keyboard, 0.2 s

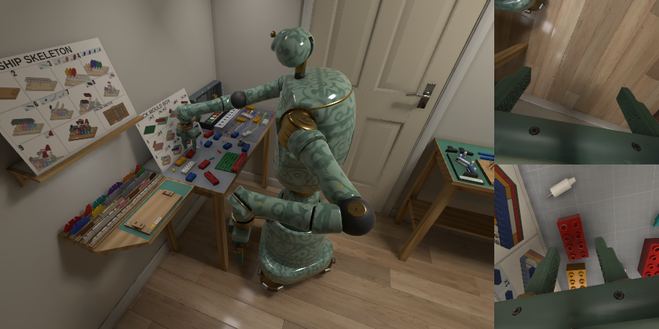R -312 738 1114, 0 100 -1, 95 -1 -32, 46. L -10 709 480, 0 100 0, -18 0 -98, 110. Base. Camera 792, 0 61 79, 100 0 0

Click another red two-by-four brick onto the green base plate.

R> a1 f1
